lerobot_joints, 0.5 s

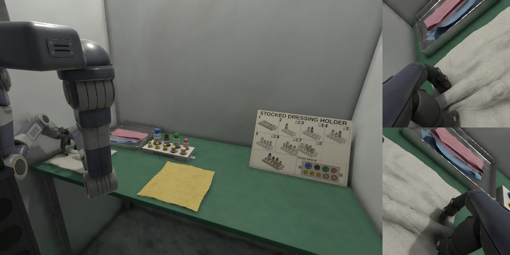R joints -61 10 5 92 -29 -76 54, 371 93 15, 1 6 -100, 100 7 1, 36, tips 16 25 124, 23 65 125, 6 87 125, -10 40 60, -21 40 55. L joints 53 -15 -20 113 16 -68 -37, 375 289 14, 1 0 -100, -100 0 -1, 40, tips 15 -21 124, 24 -77 125, 6 -74 124, -10 -43 56, -22 -42 51. Torso joints 599. Base. Camera -319 -621 541, 89 29 -36, 32 -95 3
{"right_j1.pos": -60.5, "right_j2.pos": 9.6, "right_j3.pos": 4.5, "right_j4.pos": 92.0, "right_j5.pos": -28.6, "right_j6.pos": -75.6, "right_j7.pos": 54.1, "right_grip.pos": 37, "right_thumb_x.pos": 15.6, "right_thumb_y.pos": 24.7, "right_thumb_z.pos": 123.5, "right_index_x.pos": 23.5, "right_index_y.pos": 64.6, "right_index_z.pos": 124.5, "right_middle_x.pos": 6.4, "right_middle_y.pos": 86.8, "right_middle_z.pos": 125.0, "right_ring_x.pos": -9.8, "right_ring_y.pos": 39.9, "right_ring_z.pos": 60.1, "right_little_x.pos": -21.3, "right_little_y.pos": 40.1, "right_little_z.pos": 54.7, "left_j1.pos": 52.8, "left_j2.pos": -14.8, "left_j3.pos": -20.4, "left_j4.pos": 113.0, "left_j5.pos": 16.3, "left_j6.pos": -68.1, "left_j7.pos": -36.5, "left_grip.pos": 41, "left_thumb_x.pos": 15.2, "left_thumb_y.pos": -20.5, "left_thumb_z.pos": 123.7, "left_index_x.pos": 23.7, "left_index_y.pos": -77.0, "left_index_z.pos": 124.9, "left_middle_x.pos": 6.5, "left_middle_y.pos": -73.7, "left_middle_z.pos": 124.1, "left_ring_x.pos": -9.9, "left_ring_y.pos": -42.6, "left_ring_z.pos": 56.0, "left_little_x.pos": -21.7, "left_little_y.pos": -41.5, "left_little_z.pos": 51.1, "t1.pos": 599.1, "forward.pos": 0.0, "left.pos": 0.0, "turn_left.pos": 0.0}

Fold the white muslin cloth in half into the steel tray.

{"right_j1.pos": -60.5, "right_j2.pos": 9.6, "right_j3.pos": 4.6, "right_j4.pos": 91.6, "right_j5.pos": -28.1, "right_j6.pos": -75.7, "right_j7.pos": 54.1, "right_grip.pos": 29, "right_thumb_x.pos": 15.7, "right_thumb_y.pos": 25.6, "right_thumb_z.pos": 123.7, "right_index_x.pos": 23.5, "right_index_y.pos": 60.6, "right_index_z.pos": 124.0, "right_middle_x.pos": 6.4, "right_middle_y.pos": 77.7, "right_middle_z.pos": 124.4, "right_ring_x.pos": -9.7, "right_ring_y.pos": 41.5, "right_ring_z.pos": 57.1, "right_little_x.pos": -21.4, "right_little_y.pos": 41.3, "right_little_z.pos": 52.0, "left_j1.pos": 52.8, "left_j2.pos": -14.9, "left_j3.pos": -20.3, "left_j4.pos": 112.8, "left_j5.pos": 16.3, "left_j6.pos": -67.9, "left_j7.pos": -36.7, "left_grip.pos": 28, "left_thumb_x.pos": 15.8, "left_thumb_y.pos": -26.9, "left_thumb_z.pos": 123.0, "left_index_x.pos": 23.3, "left_index_y.pos": -70.2, "left_index_z.pos": 124.6, "left_middle_x.pos": 6.5, "left_middle_y.pos": -68.9, "left_middle_z.pos": 123.9, "left_ring_x.pos": -10.2, "left_ring_y.pos": -42.2, "left_ring_z.pos": 56.1, "left_little_x.pos": -21.3, "left_little_y.pos": -41.5, "left_little_z.pos": 51.0, "t1.pos": 598.7, "forward.pos": -0.1, "left.pos": -0.3, "turn_left.pos": 0.0}
